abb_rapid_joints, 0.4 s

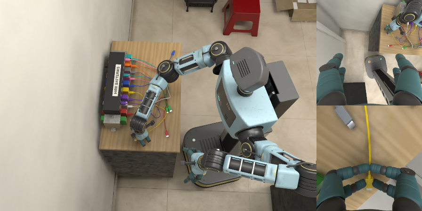R joints 61 13 -79 66 63 -83 -59, 517 -47 816, 0 0 -100, -37 93 0, 0, tips 19 -6 109, 19 7 109, -19 13 108, -19 -14 108. L joints 24 140 0 140 -35 53 -71, 344 229 1154, 29 -21 -93, -21 -97 15, 112, tips 19 66 131, 19 -66 131, -19 -66 131, -19 66 131. Torso joints 728. Base. Camera 522 477 2435, -8 -39 -92, -97 22 -1
T_ROB_R: MoveAbsJ [61.3,12.6,-78.7,65.9,62.5,-82.7,-59.3], vmax, fine, tool0;
T_ROB_R: g_MoveTo 0.0;
T_ROB_R: Set_thumb [18.6,-6.0,108.7];
T_ROB_R: Set_index [18.6,7.1,108.7];
T_ROB_R: Set_middle [-18.6,13.4,108.2];
T_ROB_R: Set_ring [-18.6,-13.5,108.2];
T_ROB_L: MoveAbsJ [23.8,140.0,0.4,139.6,-35.2,53.3,-71.2], vmax, fine, tool0;
T_ROB_L: g_MoveTo 111.7;
T_ROB_L: Set_thumb [18.6,66.1,131.0];
T_ROB_L: Set_index [18.6,-66.1,131.0];
T_ROB_L: Set_middle [-18.6,-66.1,131.0];
T_ROB_L: Set_ring [-18.6,66.1,131.0];
Set_torso [728.2];
Set_base [0.0,0.0,0.0];

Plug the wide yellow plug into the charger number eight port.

T_ROB_R: MoveAbsJ [60.5,26.7,-76.1,88.0,63.7,-88.4,-49.6], vmax, fine, tool0;
T_ROB_R: Set_thumb [18.6,-0.8,104.9];
T_ROB_R: Set_index [18.6,-1.5,102.9];
T_ROB_R: Set_middle [-18.6,5.6,103.6];
T_ROB_R: Set_ring [-18.6,-5.7,103.6];
T_ROB_L: MoveAbsJ [23.8,140.0,0.4,139.6,-35.2,53.2,-71.1], vmax, fine, tool0;
Set_base [0.1,0.0,0.0];
